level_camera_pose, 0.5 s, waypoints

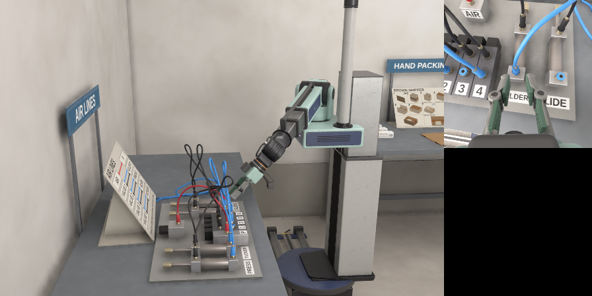R 37 673 1653, -68 72 -15, -22 0 98, 26. Base. Camera 1591, 0 28 96, 100 1 0
R509668663432572485478500598026 B500500500

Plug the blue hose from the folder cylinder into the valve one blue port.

R512659682460590481457500590026
